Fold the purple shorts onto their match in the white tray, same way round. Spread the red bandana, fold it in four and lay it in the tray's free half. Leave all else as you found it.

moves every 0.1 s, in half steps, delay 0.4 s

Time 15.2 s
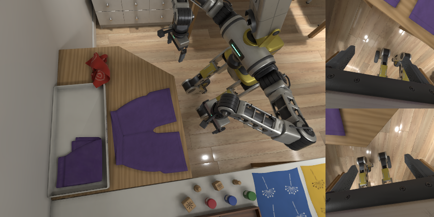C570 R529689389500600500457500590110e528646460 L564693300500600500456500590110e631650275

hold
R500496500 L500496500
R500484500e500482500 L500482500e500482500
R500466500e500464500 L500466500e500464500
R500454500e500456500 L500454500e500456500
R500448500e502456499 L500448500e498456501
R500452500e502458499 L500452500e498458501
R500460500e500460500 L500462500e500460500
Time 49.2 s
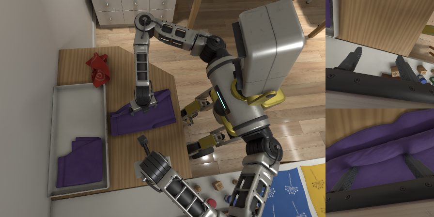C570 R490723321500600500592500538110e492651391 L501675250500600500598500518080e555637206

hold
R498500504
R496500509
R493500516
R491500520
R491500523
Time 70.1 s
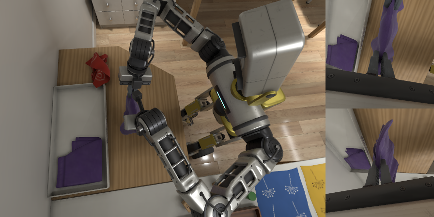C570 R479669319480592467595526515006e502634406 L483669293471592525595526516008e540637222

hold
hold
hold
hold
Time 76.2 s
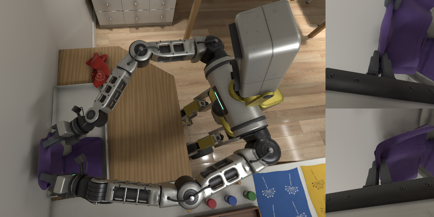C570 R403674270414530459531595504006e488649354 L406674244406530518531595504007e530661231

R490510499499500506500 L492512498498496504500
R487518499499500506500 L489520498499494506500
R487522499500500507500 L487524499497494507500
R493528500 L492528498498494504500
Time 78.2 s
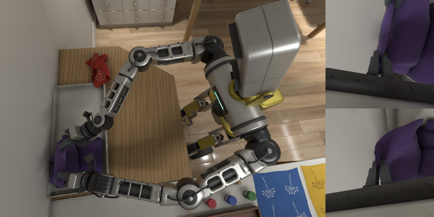C570 R408696271418541460542590505006e487658355 L411696245410541515542591505007e532669228

R525520503502500489500 L525520503501500490500
R525520503501500490500 L527520502501500490500
R527518505501500490500 L527518505502502489500
R527518505502500489500 L527520502502502489500
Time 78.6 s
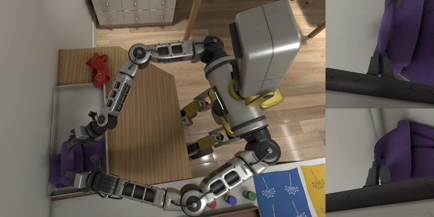C570 R413700272421547460549587506006e487657357 L417700245414547517549587507007e535668223

R525518503502500489500 L525518503501500490500
R528518503501502490500 L528518503501500490500
R528518503501502490500 L528516503502500492500
R528516503501500490500 L528516503502500492500
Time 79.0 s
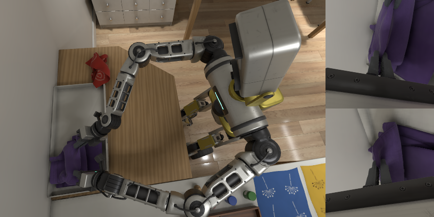C570 R419704273425554461556583507006e487657359 L422704246418554518556583507007e538668219

R528514503501500490500 L528514503502500492500
R528514503502500492500 L528514503501500490500
R528514503502500492500 L528514503502502492500
R527512505502500492500 L525512503500500493500
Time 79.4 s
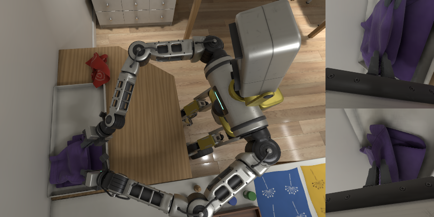C570 R426709273430560462562578508006e487657360 L429709247422560519562578508007e541669216

R524510504500500493500 L523508502500500493500
R517508504501500494500 L517506504
R511506502 L511504502501500497500
L507502500
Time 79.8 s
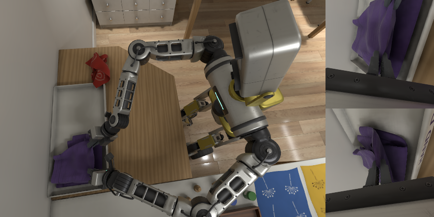C570 R432712274434565462567574509006e486657362 L435712248427565520567574509007e544669213

L502500499
hold
hold
hold
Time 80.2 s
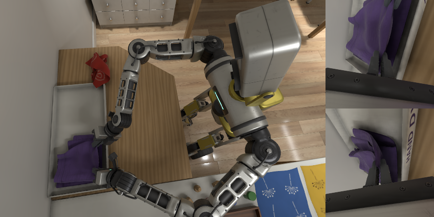C570 R435713275436568463570571509006e486657363 L439713248429567520570571509007e545669211

R502502499500500500512 L500500500500500500511
R502502499500500500522 L500502500500500500521
R503500501 L503500501
R507498500500500500506 L507498500500500500506
R513494501 L513492501
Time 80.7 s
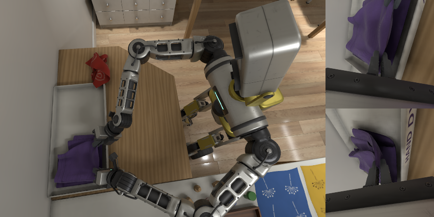C570 R436713275436568463570571509006e486658363 L439714248429567520570571509007e545669211

R518488503 L518488503
R525482503 L525484503
R531478504500500500504e499480513 L532478506500500500504
R536472505e500476512 L538472504e512494485
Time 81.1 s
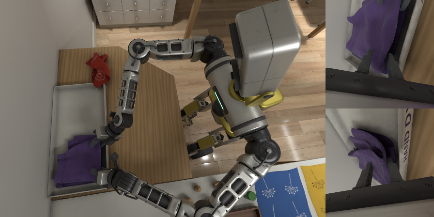C570 R437713275436568463570571509034e486658363 L441713248429567520570571509034e546669210

R542466507e500476512 L541466505e524476475
R544460506 L544462506
R544458506 L544456506
R538456504 L539456506
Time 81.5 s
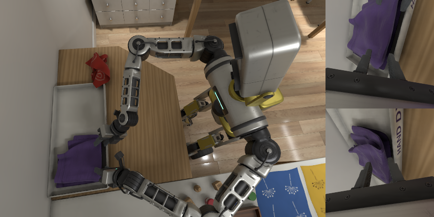C570 R443709276436567463570571509038e486655365 L447709249429567520570571509038e550668207

R530460502500500500503 L531460504502500499503
R522470501 L521470503
R513480501 L513482501
R506492501 L507492500
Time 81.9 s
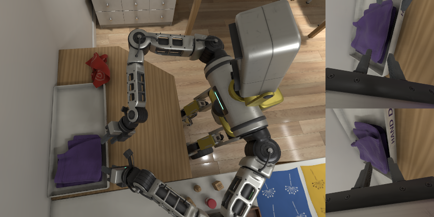C570 R451702277436567463570571509038e486650368 L455702250429567520570571509038e555663201

hold
R500500500
hold
hold
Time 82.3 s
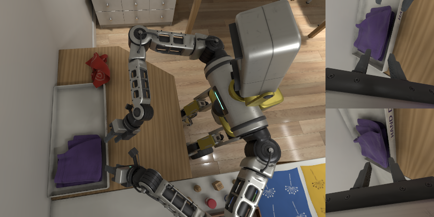C570 R457694278436567463570571509041e487646369 L460695251429567520570571510041e559660199

hold
R498494515501502494509
R498488534505504490500
R496480554509504485500
R494478570511506484500
R492478578512506481500e513474554
R495482579513506480500
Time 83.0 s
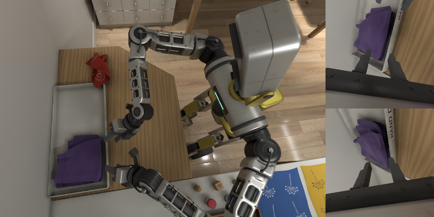C570 R457694279437569463571570509049e487646370 L460695251429567521570571510041e559660199

R494484577513506480500
R494488577513508480500
R492492578512508481500
R492496578512506481500
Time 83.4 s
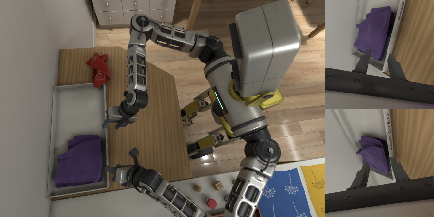C570 R456690291443577470578562510050e489641381 L460695251429567521570571510041e559660199

R491500579510504482500
R488502578508502486500
R483504577508502486500
R479504575508502486500
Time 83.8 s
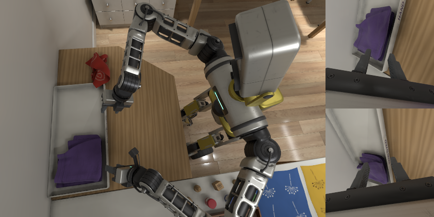C570 R454687310456588482588546511050e492639391 L460695251429567521570571510041e559660199

R476504574508502486500e516500530
R473506576508502486500
R471508578508502486500
R469510574508502486500
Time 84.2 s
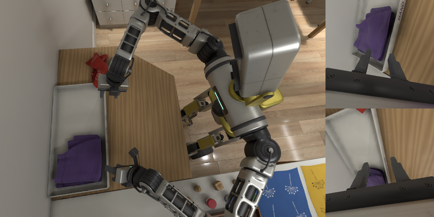C570 R452687325465593487592536512050e496640401 L460694251429567521570571510041e559660199

R469510567507502489500
R472510558505502490500
R481510545505500492500
R486508530504500495500
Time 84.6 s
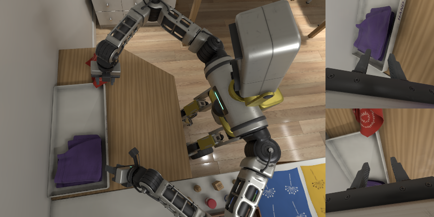C570 R446688344477597493596523513050e499641407 L460695251429567521570571510041e559660199

R492504514
R498500504
hold
hold
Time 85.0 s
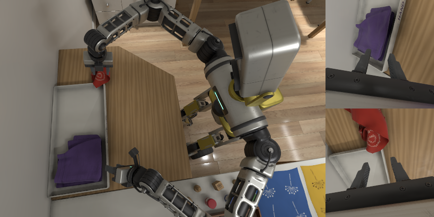C570 R440690357485599497598515513050e500643408 L460695251429567521570571510041e559660199

R501502497502496499500
R501502494505488497500
R502504492510482494500
R502506489513478494500
R502508489515476493500
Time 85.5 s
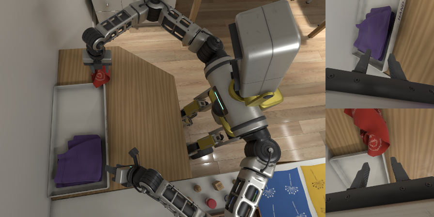C570 R439691359486599498598514513050e500643408 L460695251429567521570571510041e559660199

R502508492515474493500
R501508490514474491500
R501508490514476491500
R501508490513476494500
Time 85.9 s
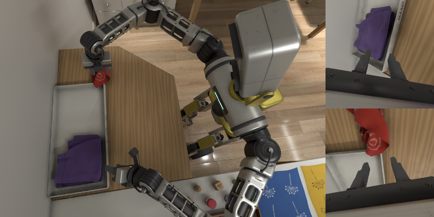C570 R440691357489599502597510523050e497643405 L460695251429567521570571510041e559660199

R500508493513476494500e488494474
R500508493514474491500e490492473
R498508494514474491500
R498510494515476493500
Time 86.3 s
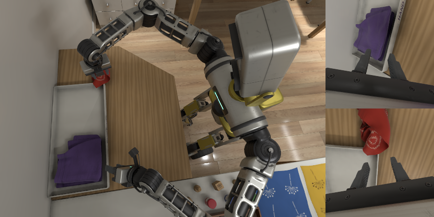C570 R440693355494599512590500544050e494642399 L460695251429567521570571510041e559660199

R498510494513476494500
R498510494513474494500
R498510497515474493500
R496510498514476491500
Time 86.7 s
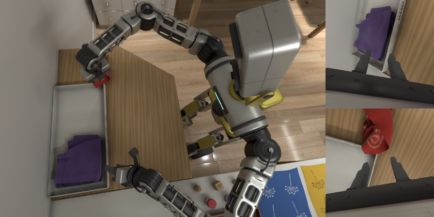C570 R440695353496598522579490560050e492641393 L460694251429567521570571510041e559660199

R496510498512476493500
R496512498514476491500
R496512498514476491500
R495512496512476490500
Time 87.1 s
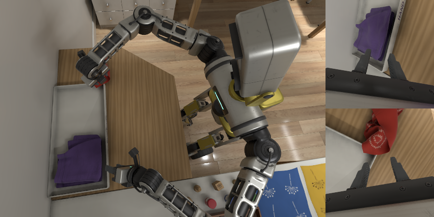C570 R440698352496595531566479572050e490642388 L460695251429567521570571510041e559660199

R494512499513478487500
R492512498513478487500
R489514498514476489500
R489514498514476489500
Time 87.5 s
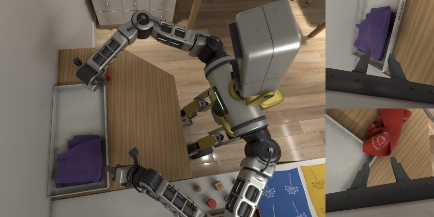C570 R439700352496592539552469579050e489642383 L460695251429567521570571510041e559660199

R487514499513478487500
R487514499513478487500
R487516499514478489500
R486516500512476490500
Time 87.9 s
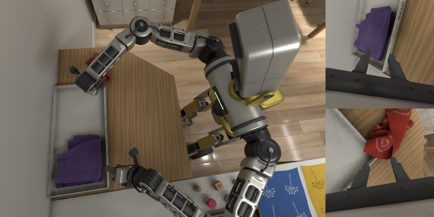C570 R437703351496588548532455584050e488644377 L460695251429567521570571510041e559660199

R485516498511476488500
R486516500511480488500
R486514500511482491500
R490510499507486493500
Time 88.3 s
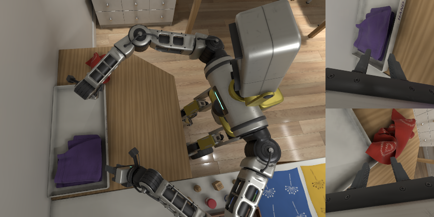C570 R434706351496582556513444582050e487647370 L460695251429567521570571510041e559660199

R493506500505490497500
hold
hold
R500500500
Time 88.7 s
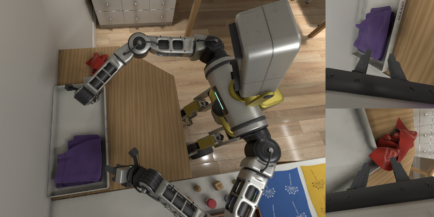C570 R431709351494578562497438578050e486650364 L460695251429567521570571510041e559660199

hold
R500502500
R500504500
R500508500
R498512501
R498514501
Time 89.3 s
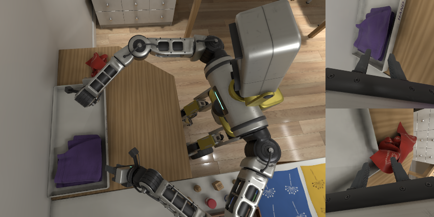C570 R430710351491577564491436576050e486651363 L460695251429567521570571510041e559660199

R499514503
R500516504
R498514508
R498512511
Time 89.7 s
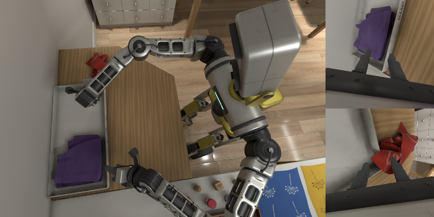C570 R430711351491577564491436576050e486652362 L460695251429567521570571510041e559660199

R499508513
R499504513
R497502514
R498500515
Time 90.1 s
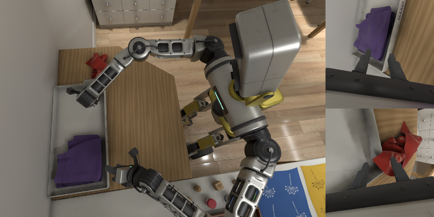C570 R430715352491577564491436576050e486653363 L460695251429567521570571510041e559660199

R498496515
R497494514
R498490508
R499486503
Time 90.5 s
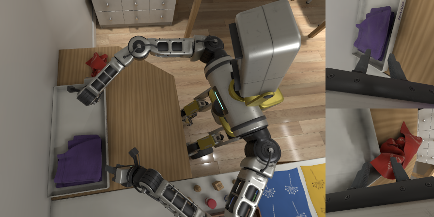C570 R429716355491577564491436576050e486654365 L460695251429567521570571510041e559660199

R500484500
R502484499
R501484502
R499482503
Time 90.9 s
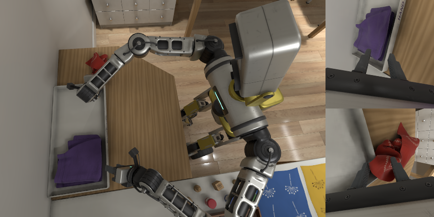C570 R429715357491577564491436576050e486653367 L460695251429567521570571510041e559660199

R499484503
R499486503
R499490506
R500492507
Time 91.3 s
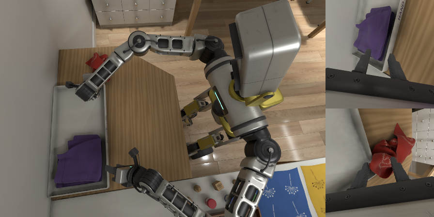C570 R429711357491577564491436576050e486651368 L460695251429567521570571510041e559660199

R500496507
R500498507
R499498506
hold
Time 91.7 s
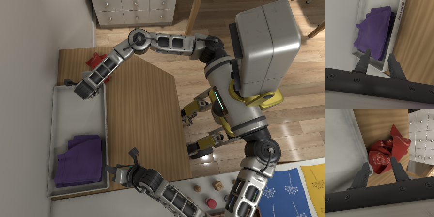C570 R429708358491577564491436576050e486649369 L460695251429567521570571510041e559660199

hold
hold
R499506498493500497495
R500508496486500497489
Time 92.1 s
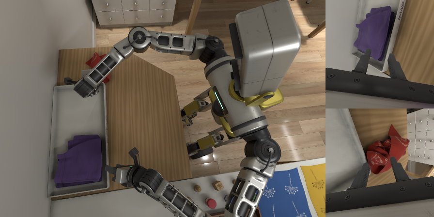C570 R429708360491577564491436576050e487648370 L460695251429567521570571510041e559660199

R500510496479500497500
R498508494477500498494
R498510497477500498500
R499510498477500498495
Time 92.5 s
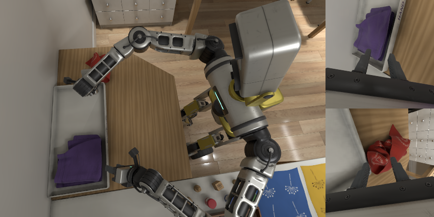C570 R428708360492579561490438578039e487648370 L460695251429567521570571510041e559660199

R498510501479500497500
R498510501482500497500
R499508506485500498500
R499504510489500498500
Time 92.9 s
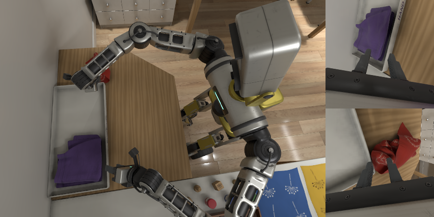C570 R428710359494587549489450586033e487648376 L460695251429567521570571510041e559660199

R498502515494500499500
R496502517
R498504515
R499506513
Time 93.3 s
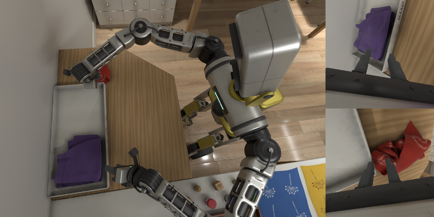C570 R428712359495593536488463592028e488649381 L460695251429567521570571510041e559660199

R500510507
R500512504
R499512503
R498510501
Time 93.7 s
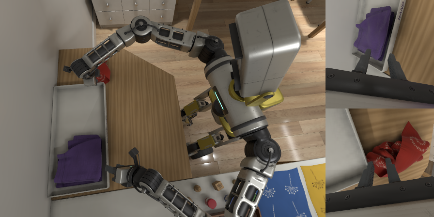C570 R427713363496594534488466593028e488649384 L460695251429567521570571510041e559660199

R500506500
hold
hold
hold
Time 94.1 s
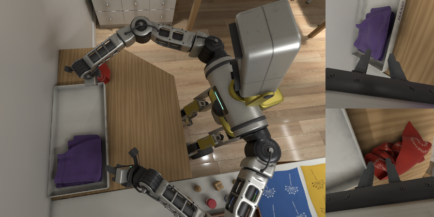C570 R427715364496594534488466593028e488650385 L460695251429567521570571510041e559660199

R500486500498506501508
R499472498495512503500
R499460498492518505500
R499456498490522506504
R495462503489524509500
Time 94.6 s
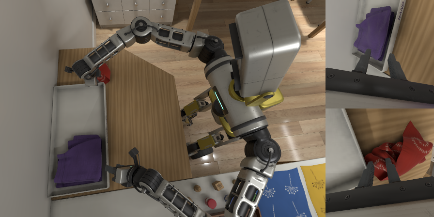C570 R427716364496594534488466593028e488651385 L460695251429567521570571510041e559660199

R492472510490524511500
R488480522492524510500
R484484534492524510500
R480486543491524513500
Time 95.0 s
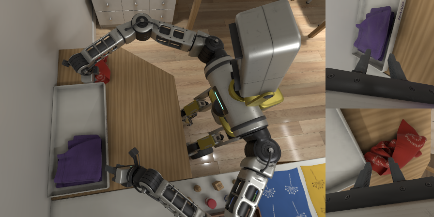C570 R427708363496596529501471596040e489648387 L460695251429567521570571510041e559660199

R480488551491522513500
R482492549493522511500
R481496545493524511500
R482500542492526510500
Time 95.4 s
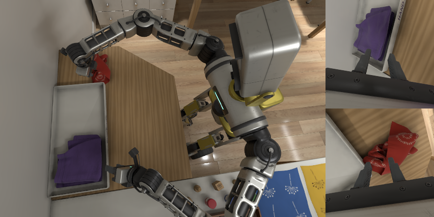C570 R424703368494597524521478595040e490646391 L460695251429567521570571510041e559660199

R485506540492526510500
R486510537494526509500
R486514537493524507500
R487516532493522507500
